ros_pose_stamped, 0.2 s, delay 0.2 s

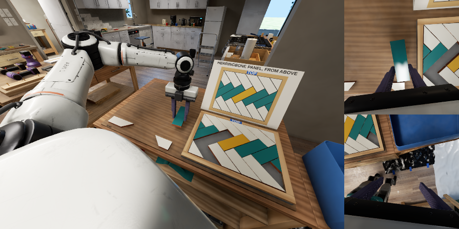R 345 -293 252, 0 0 -100, 0 -100 0, 128. L 451 338 97, -1 0 -100, 43 -90 0, 47. Base. Head 46 42. Camera 128 60 493, 52 53 -67, 72 -70 0
right_pose: {position: {x: 0.3452, y: -0.2930, z: 0.2521}, orientation: {x: 1.000, y: 0.000, z: 0.000, w: 0.000}}
right_gripper: {position: 0.1280}
left_pose: {position: {x: 0.4515, y: 0.3377, z: 0.0970}, orientation: {x: -0.976, y: -0.219, z: 0.003, w: 0.002}}
left_gripper: {position: 0.0474}
base: {forward: 0.0000, left: 0.0000, turn_left: 0.000}
head: {pan: 0.800, tilt: 0.733}

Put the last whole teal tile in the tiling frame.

right_pose: {position: {x: 0.3452, y: -0.2930, z: 0.2519}, orientation: {x: 1.000, y: 0.000, z: 0.000, w: 0.000}}
left_pose: {position: {x: 0.4931, y: 0.2284, z: 0.0904}, orientation: {x: -0.999, y: 0.054, z: 0.000, w: -0.002}}
left_gripper: {position: 0.0375}
